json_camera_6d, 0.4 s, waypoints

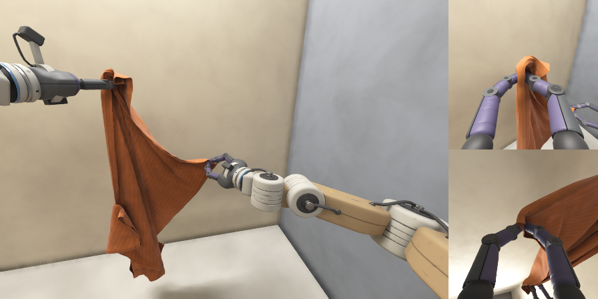R -41 43 553, -57 -20 80, -65 70 -29, 0, tips 0 -7 147, 0 8 148. L -289 -160 419, 29 -33 90, 96 10 -27, 0, tips 0 7 147, 0 -10 148. Base. Head -14 18. Camera 1635, 0 -95 -32
{"right": {"position": [-0.041, 0.043, 0.553], "rotation": [0.504, 0.682, 0.530, -0.650, 0.704, -0.286], "gripper": 0.000, "thumb": [0.000, -0.007, 0.147], "index": [0.000, 0.008, 0.148]}, "left": {"position": [-0.289, -0.160, 0.419], "rotation": [0.000, -0.938, -0.346, 0.956, 0.101, -0.274], "gripper": 0.000, "thumb": [0.000, 0.007, 0.147], "index": [0.000, -0.010, 0.148]}, "base": [0.000, 0.000, 0.000], "head": [-0.250, 0.321]}

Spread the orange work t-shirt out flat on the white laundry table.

{"right": {"position": [-0.004, 0.012, 0.544], "rotation": [0.626, 0.575, 0.527, -0.520, 0.811, -0.267], "gripper": 0.000, "thumb": [0.000, 0.029, 0.120], "index": [0.000, -0.041, 0.105]}, "left": {"position": [-0.292, -0.144, 0.415], "rotation": [0.002, -0.940, -0.341, 0.956, 0.101, -0.276], "gripper": 0.000, "thumb": [0.000, -0.030, 0.121], "index": [0.000, 0.040, 0.106]}, "base": [0.000, 0.000, 0.000], "head": [-0.250, 0.322]}
